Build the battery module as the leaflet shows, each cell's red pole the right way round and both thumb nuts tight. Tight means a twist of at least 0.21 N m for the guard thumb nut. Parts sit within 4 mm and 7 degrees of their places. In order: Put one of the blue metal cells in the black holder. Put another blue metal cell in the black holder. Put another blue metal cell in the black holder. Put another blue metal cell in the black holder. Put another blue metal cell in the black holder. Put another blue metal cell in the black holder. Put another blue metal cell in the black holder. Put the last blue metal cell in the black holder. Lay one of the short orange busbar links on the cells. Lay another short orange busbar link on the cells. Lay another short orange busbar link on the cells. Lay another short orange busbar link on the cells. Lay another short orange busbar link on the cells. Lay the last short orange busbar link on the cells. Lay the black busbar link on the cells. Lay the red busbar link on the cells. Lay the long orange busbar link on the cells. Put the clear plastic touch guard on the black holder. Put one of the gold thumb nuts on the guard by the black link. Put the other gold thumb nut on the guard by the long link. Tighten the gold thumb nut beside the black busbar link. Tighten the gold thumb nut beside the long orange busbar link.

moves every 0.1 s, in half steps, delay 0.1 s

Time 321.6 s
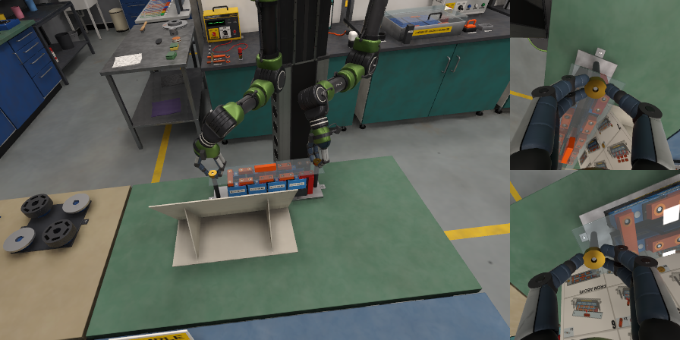C542 R447675441501600499593499464022t500477645i512517646m488516646e502623512 L544675451500600502516502401022t500522645i512483646m488483646e597622533

R500494503501614502500t500502499i500498499m500498499 L501496502496612501500t500497499i500502499m500502499
R500494503503564500500t500499500i500500499m500501500 L501496502497562502500t500501500i500499500m500499500
R500496503501490502500t500497500i500502499m500502499 L501496502497488502500t500502500i500498500m500498500
R500496503500424500500t500496500i500503499m500502499 L501498504498424501500t500503500i500497500m500497500
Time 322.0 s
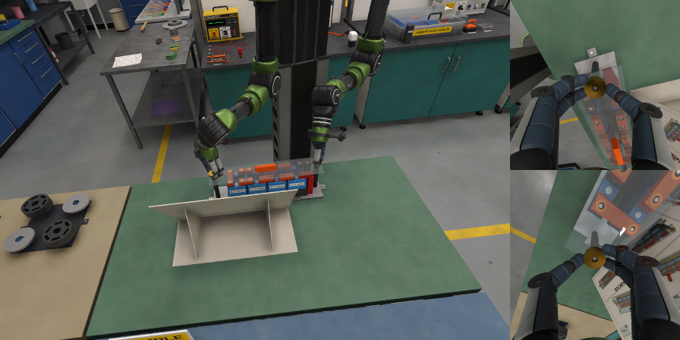C542 R447675441500600500568500427026t500476645i512519646m488519647e499622505 L544675451500600500472500404025t500524645i512481646m488481646e600622537

R501498504500378500500t500496500i500503500m500503500 L501498504500380500500t500503500
R501498504500356500500t500499500 L501498502500356500500
R502498503500346500500t500501500 L502498499499348498500
R501498502498344501500t500503500i500497500m500496500 L500498497499344498500t500501500i500504500m500504500
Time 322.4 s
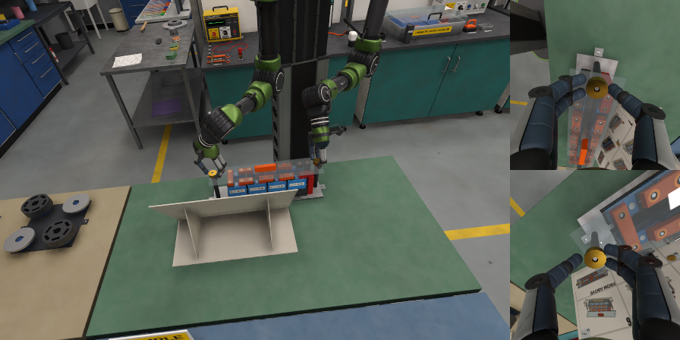C542 R447675441502600500599498485031t500473645i512521646m488521647e504623515 L544675451499600501537502407031t500527645i512479646m488479646e595621532

R501496502497348502500t500504500i500496500m500495500 L499498498499348498500
R498496501495354504500t500504500m500495500 L502496499499354498500i500504500m500504500
R498494501494386505500t500499500i500496500m500495500 L503496500499386496500i500505500m500505500
Ri500496501m500499500 Lt500501500
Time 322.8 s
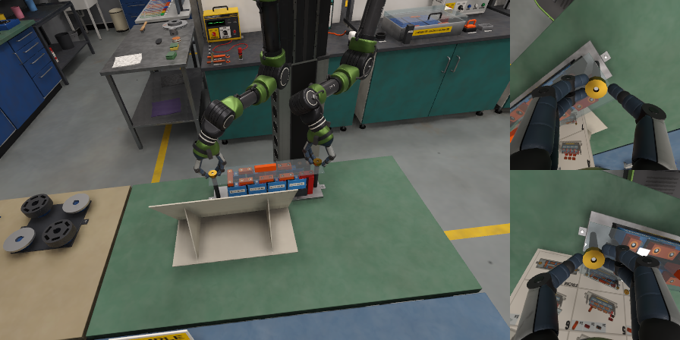C542 R447675441502600501582498557025t500475646i512518646m488517647e509622522 L543675451499600500591501458028t500528645i512483647m488482647e586618523

R501496502497496502500t500501500i500501500 L504498502500496497500t500499500i500501499m500502499
R500498503498558501500t500506499i500497499m500495498 L503498500502558499500t500495499i500503498m500505498
R500498500500606500500t500511497i500493497m500492497 L502500503500606500500t500490498i500507497m500509497
R500498500498634501500t500514496i500490497m500488496 L502498503500636500500t500489497i500510497m500511496
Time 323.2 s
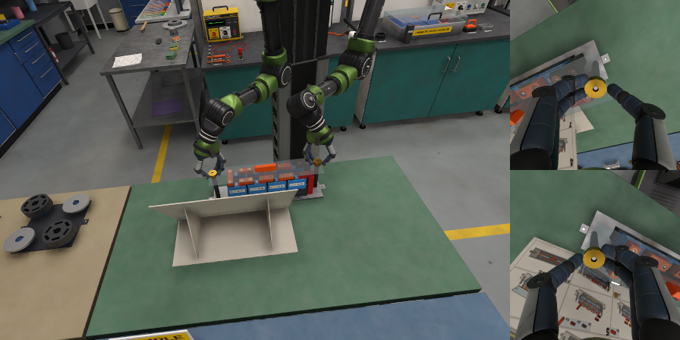C542 R447675441501600501588499547024t500476645i512517646m488517647e509622522 L543675450500600500586500449024t500524644i512483646m488483647e587618523

R500498500500648503500i500491497 L504498505500650500500
R498496501500654503500t500513496 L505498503500656500500t500490497i500511496m500510496
R498496501500656503500 L504498502497658500500i500510497m500510497
R498496501501656502500t500512496i500492497 L504498502496656501500m500509497
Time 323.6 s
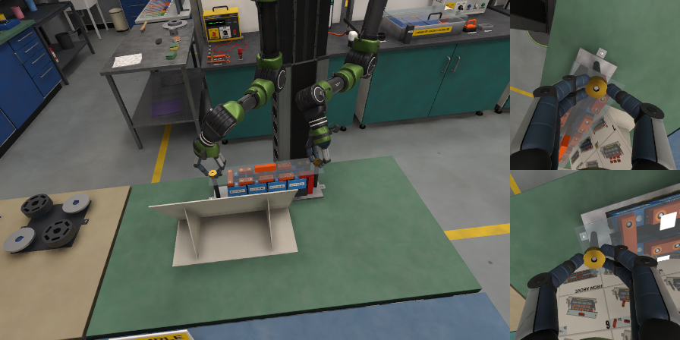C542 R447675441501600499596499472023t500477645i512516646m488516647e503623513 L544675451500600502525502403023t500524644i512484646m488484646e595621532

R500496503501630502500t500506499i500496499m500495499 L503496500494630502500t500495499i500504499m500504499
R500496503503588500500t500499500i500499500m500499500 L503496500494588502500t500501500i500499500m500499500
R500496503503518500500t500498500i500501500m500501500 L503496500497520502500t500502500i500498500m500498500
R500498503502448499500t500497500i500502500m500502500 L501498502498450501500t500503500i500497500m500497500
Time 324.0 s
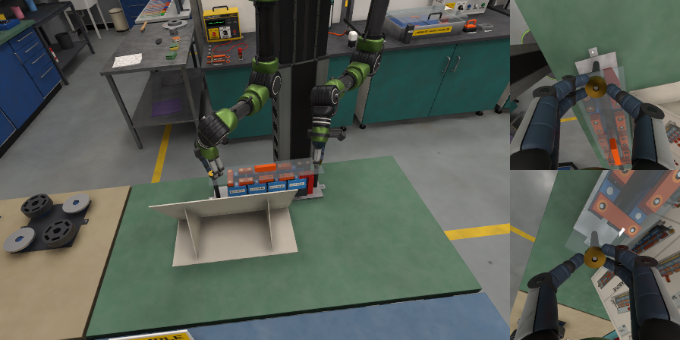C542 R447675441500600500567500426026t500475645i512518647m488518648e499622505 L544675451500600501471501404026t500525644i512482647m488482647e600622537

R500498503500392500500t500496500i500503499m500503499 L501498502498396501500
R501498502500362500500t500497500 L498498501500366500500t500501500
R502498503498350501500t500501500i500502499 L499496498497352500500t500499501i500494500m500495500
R502498503498346501500t500501500i500501500m500499499 L500498500497346500500t500501501i500498500m500498500
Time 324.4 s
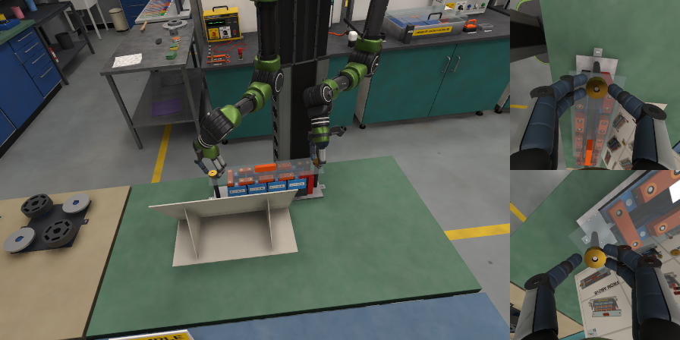C542 R447675441501600500597499477031t500472645i512521646m488521647e503623513 L544675451499600502529502404031t500527645i512480647m488480647e595621532

R500498503497346502500t500504500i500497501m500495500 L502498499498346497500t500497501i500505500m500505500
R500496503497350502500t500504500 L502498499499350498500t500496501i500505500m500505500
R498494501495372504500t500504500i500496500m500496500 L502496499500372497500t500495500i500506500m500506500
R497494500494414505500t500499500i500495500m500501500 L501496502500414497500t500495500i500501500m500506500
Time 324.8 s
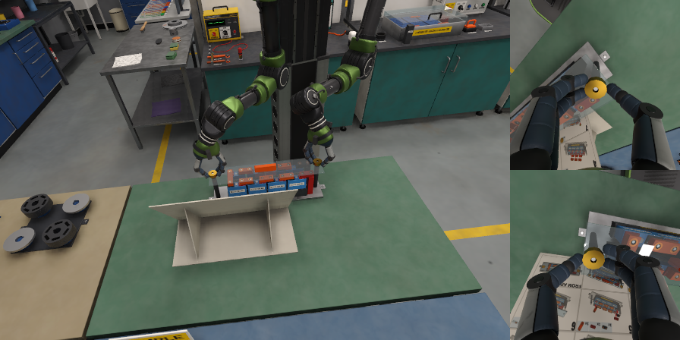C542 R447675442502600502586497552026t500475646i512518647m488518647e509622522 L544675451499600500588501453026t500524646i512482647m488482647e587618523

Ri500495500m500501500 Lt500499499m500501499
Ri500498500 Lt500494498i500505498m500504498
Rt500506499i500496499m500495499 Lt500489497i500509497m500508497
Rt500511497i500492497m500491497 Lt500486495i500512496m500511496
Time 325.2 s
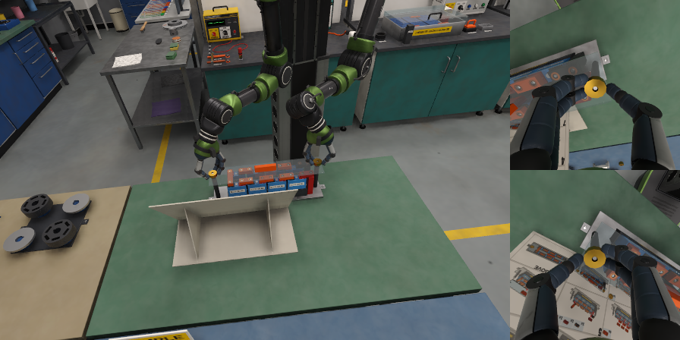C542 R447675441500600500574500567026t500475645i512518648m488519647e511621523 L544675451500600500596500471024t500523645i512482647m488482647e584617520

Rt500514496i500489496m500488496
R501498502500518500500t500510497i500490496m500490497 L501498502500518500500m500512496
R502498503502556499500t500508497i500491496m500492497 L500498503500556500500
R502498503502594499500t500509497i500490496m500490497 L501498504500596500500m500511496
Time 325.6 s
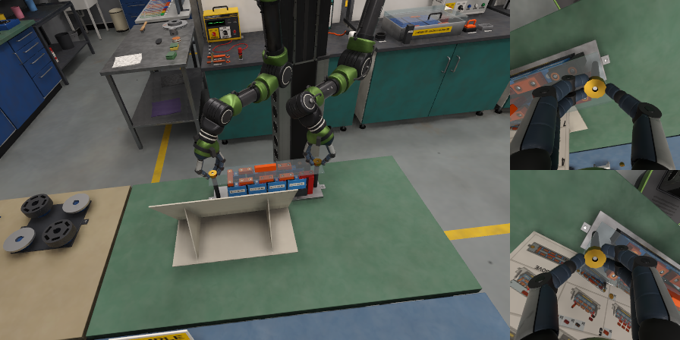C542 R447675441500600500579500562023t500477645i512517647m488517647e510621523 L544675450500600500593500464022t500522645i512482647m488484647e585617521

R501498502500626500500t500511496i500490496m500489496 L501498504500626500500
R501498502500642500500t500512496 L502498503498642501500
R500496503500650503500m500491497 L502496503498650501500
R500496503500652503500 L502496503497652502500
